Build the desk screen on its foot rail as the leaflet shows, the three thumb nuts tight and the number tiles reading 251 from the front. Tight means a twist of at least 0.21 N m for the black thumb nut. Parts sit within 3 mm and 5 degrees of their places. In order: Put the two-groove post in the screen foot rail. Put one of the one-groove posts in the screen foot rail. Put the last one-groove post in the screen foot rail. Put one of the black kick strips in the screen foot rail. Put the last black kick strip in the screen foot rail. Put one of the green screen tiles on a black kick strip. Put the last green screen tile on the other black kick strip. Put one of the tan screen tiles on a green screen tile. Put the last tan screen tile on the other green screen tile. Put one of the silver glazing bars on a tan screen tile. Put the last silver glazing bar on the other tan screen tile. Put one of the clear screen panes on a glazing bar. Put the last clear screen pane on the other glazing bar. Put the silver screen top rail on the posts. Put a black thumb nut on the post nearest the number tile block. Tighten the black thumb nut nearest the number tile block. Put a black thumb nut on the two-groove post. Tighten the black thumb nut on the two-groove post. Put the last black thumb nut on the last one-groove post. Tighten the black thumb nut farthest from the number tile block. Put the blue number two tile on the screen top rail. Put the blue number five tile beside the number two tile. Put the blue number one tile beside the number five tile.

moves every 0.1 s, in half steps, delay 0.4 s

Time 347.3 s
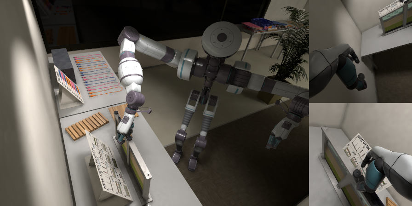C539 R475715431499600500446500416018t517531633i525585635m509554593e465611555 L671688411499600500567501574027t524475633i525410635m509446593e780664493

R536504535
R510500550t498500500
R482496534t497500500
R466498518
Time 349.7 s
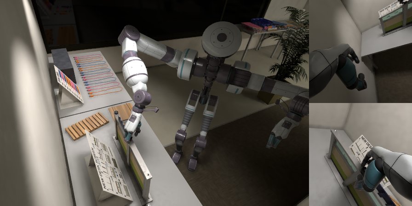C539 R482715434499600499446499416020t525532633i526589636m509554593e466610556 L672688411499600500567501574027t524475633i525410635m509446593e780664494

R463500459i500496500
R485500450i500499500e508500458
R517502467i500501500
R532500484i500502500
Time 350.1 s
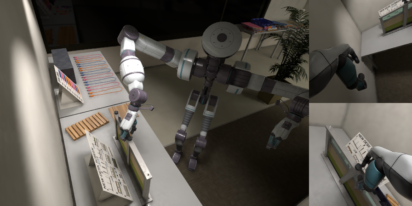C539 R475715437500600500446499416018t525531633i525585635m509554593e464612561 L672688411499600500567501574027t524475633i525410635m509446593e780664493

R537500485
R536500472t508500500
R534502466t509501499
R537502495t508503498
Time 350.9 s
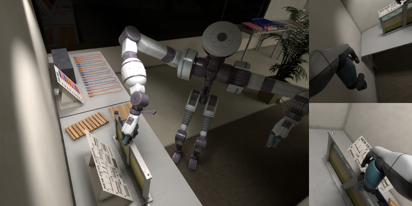C539 R483715427499600500446500416019t526531633i525585635m509554593e468610549 L673688411499600500567501574027t524475633i525410635m509446593e780664494

R468502516
R471504525i500495498e485514537
R472502527i500495498
R464500498i500495498
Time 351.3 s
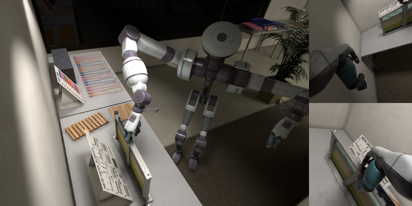C539 R482715434499600499447499415020t525532633i526589637m509554593e466610556 L672688411499600500567501574027t524475633i525410635m509446593e780664494

R461498460i500495499
R486500452i500500501
R518502466
R534500483
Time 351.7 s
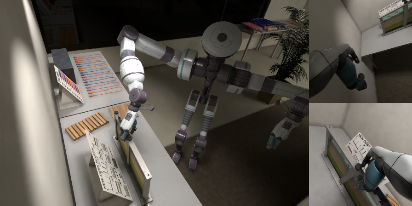C539 R475715437500600500446500416018t525531633i526584634m509554593e464612561 L672688411499600500567501574027t524475633i525410635m509446593e780664494

R536498483i500501500
R536500472t509500500
R534502466t509501499
R537504495t508503498e504498494
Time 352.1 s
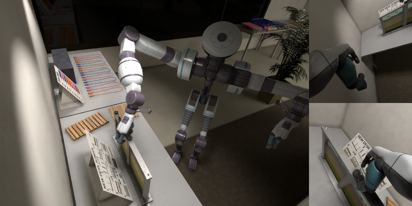C539 R475715431500600500446500416018t517531633i526584635m509554593e466611554 L671688411499600500567501574027t524475633i525410635m509446593e780664493

R536506535t503503498e492502527
R512500549t498501500
R482492534
R466498518
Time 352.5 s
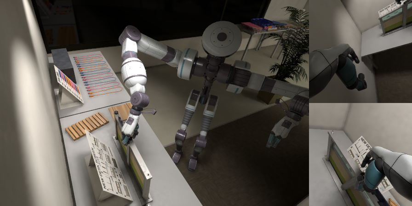C539 R483715427499600500446500416018t527531633i525585635m509554593e468609549 L673688411499600500567501574027t524475633i525410635m509446593e780664494

R466504516
R471504525t499499500
R472502527i499496499
R464500498i500495499
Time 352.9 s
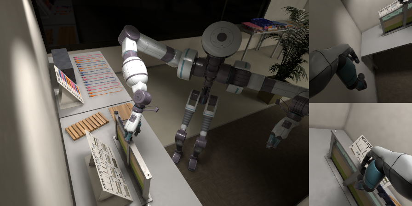C539 R482715434499600499447499415019t525532633i526589636m509554593e466610556 L672688411499600500567501574027t524475633i525410635m509446593e780664494

R461500460
R486502452i500499500
R518502466i500501500
R534500483
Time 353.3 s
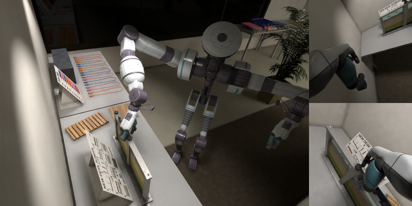C539 R475715437500600500446499416018t524531633i525585635m509554593e464612561 L672688411499600500567501574027t524475633i525410635m509446593e780664493

R536498483t505501500
R534500473t509501500e510498467
R528500462t509502499e512498462
R516504465t507504498e509500470
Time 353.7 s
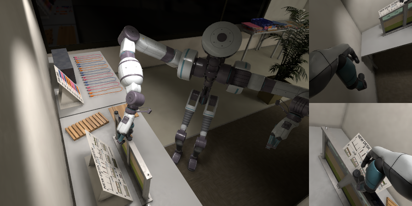C539 R475715430500600500446500416018t517530634i526584635m509554593e466610554 L671688411499600500567501574027t524475633i525410635m509446593e780664493

Ri500501500
Rt498501499
Rt497499500
hold
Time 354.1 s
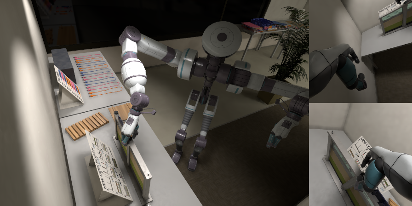C539 R481715425499600500446500416018t527531634i526584635m509554593e468610548 L672688411499600500567501574027t524475633i525410635m509446593e780664494

hold
hold
hold
R500500500
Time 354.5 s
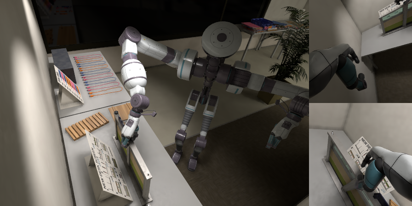C539 R481715425499600500446499416018t525531633i525585635m509554593e468610548 L672688411499600500567501574027t524475633i525410635m509446593e780664494

hold
hold
hold
hold
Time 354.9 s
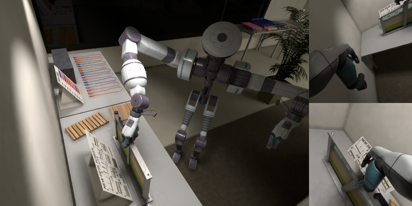C539 R481715425499600500446500416018t525531633i525585635m509554593e468610548 L672688411499600500567501574027t524475633i525410635m509446593e780664494

R521500528
R534500555
R515498552
R482498529
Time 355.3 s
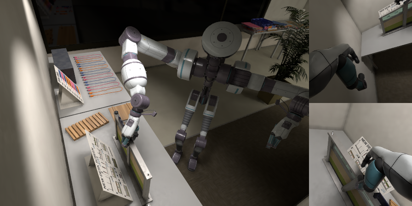C539 R481715425499600500446500416018t525531633i525585635m509554593e468610548 L672688411499600500567501574027t524475633i525410635m509446593e780664494

R467502514
R465504515
R468504526i499497500
R470500528i499496500
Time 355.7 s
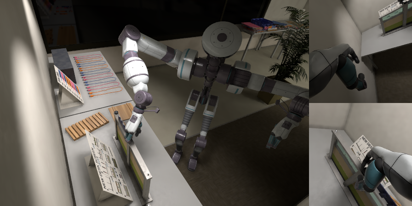C539 R484715433499600499446499416019t525531633i526587635m509554593e466609555 L672688411499600500567501574027t524475633i525410635m509446593e780664494

R464500498i500496500
R463502457
R485502450i500500499e508500458
R517504469i500501500e507500471
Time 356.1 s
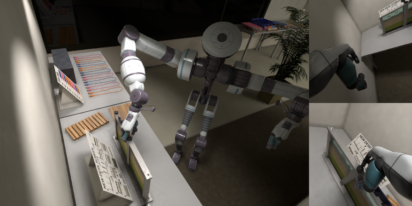C539 R477715437499600500446499416019t524531633i525587636m509554593e464611560 L672688411499600500567501574027t524475633i525410635m509446593e780664493

R535500485
R536498483
R535498470t509501500
R531502465t508502499
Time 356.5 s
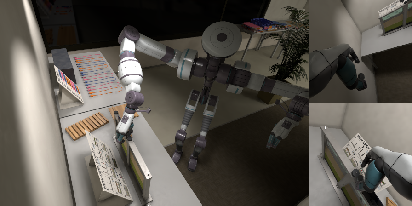C539 R474716430500600501446500416018t519531633i525584635m509554593e465611555 L672688411499600500567501574027t524475633i525410635m509446593e780664493

R535504496t507504498
R535504537t502503499
R512498549t498500500
R482494534
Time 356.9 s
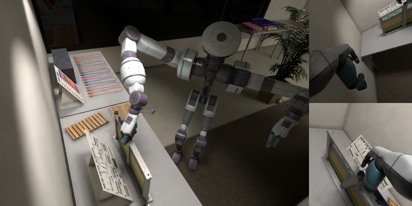C539 R481715427500600500447499416020t525529634i525585635m509554593e468609549 L672688412499600499567501574027t524475633i525410635m509446593e780664494

R468500518
R468504516t499500500
R471504525
R472502527i500496499
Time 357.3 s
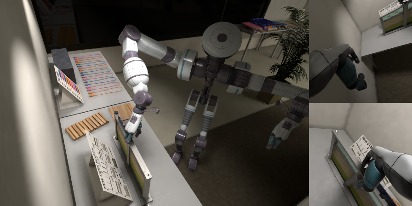C539 R484715433499600499446499416019t525531633i526587636m509554593e467609554 L672688411499600500567501574027t524475633i525410635m509446593e780664494

R464502498i500496499e493512503
R461500460i500496499
R485500450i500499500
R517504467i500501500
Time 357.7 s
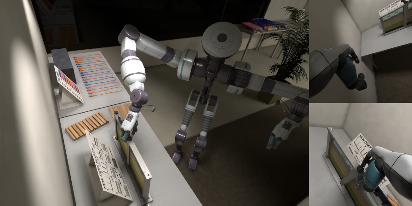C539 R477715437499600500446499416019t524531633i525587636m509554593e465610560 L672688411499600500567501574027t524475633i525410635m509446593e780664493

R534500483
R536498483
R536498472t509500499
R535500466t511501498
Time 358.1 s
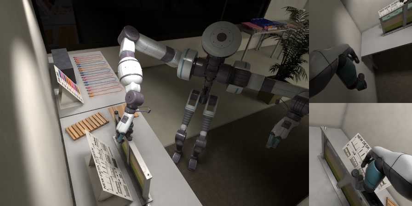C539 R474716430500600501446500416018t519531633i525584635m509554593e466611555 L671688411499600500567501574027t524475633i525410635m509446593e780664493

R541502494t512503498
R540508529t509505497
R514504544t500501500
R482496534t496500500e486510534
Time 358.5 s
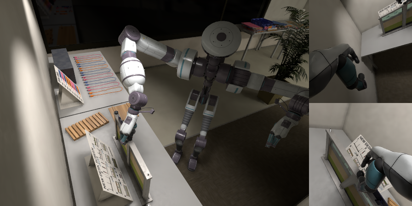C539 R480714428500600500447500415021t520528635i525585635m509554593e468609550 L672688412499600499567501574027t524475633i525410635m509446593e780664494

R465496521
R466500516
R465504525
R468502528i499497500
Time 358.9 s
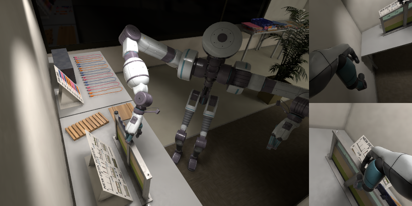C539 R484715433499600499446499416018t527532633i526585635m509554593e467609554 L672688411499600500567501574027t524475633i525410635m509446593e780664494

R462502498
R461502460
R488500451
R519502468
